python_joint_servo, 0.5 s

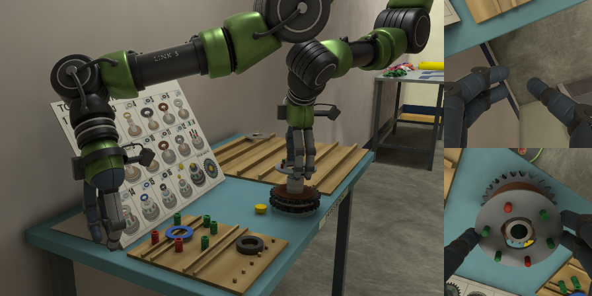R joints -70 16 71 -33 -110 -58, 284 176 103, 0 0 -100, -55 84 0, 79, tips 0 -48 145, 12 49 147, -12 48 147. L joints 37 28 49 -36 -95 -63, 448 582 81, 0 0 -100, -88 47 0, 18, tips 0 18 145, 12 -17 147, -12 -17 147. Torso joints 838. Base. Camera 14 1018 392, 46 -85 -28, -88 -47 0
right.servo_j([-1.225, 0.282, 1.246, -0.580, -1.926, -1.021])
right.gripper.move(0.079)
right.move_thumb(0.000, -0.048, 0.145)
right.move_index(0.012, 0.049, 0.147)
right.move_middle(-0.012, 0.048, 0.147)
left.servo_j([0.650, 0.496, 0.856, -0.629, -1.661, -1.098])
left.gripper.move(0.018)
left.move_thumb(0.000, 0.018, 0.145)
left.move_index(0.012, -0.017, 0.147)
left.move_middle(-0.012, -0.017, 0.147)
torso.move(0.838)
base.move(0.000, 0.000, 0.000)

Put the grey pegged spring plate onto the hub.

right.servo_j([-1.225, 0.292, 1.172, -0.569, -1.873, -0.984])
right.gripper.move(0.064)
right.move_thumb(0.000, -0.031, 0.144)
right.move_index(0.012, 0.034, 0.146)
right.move_middle(-0.012, 0.035, 0.146)
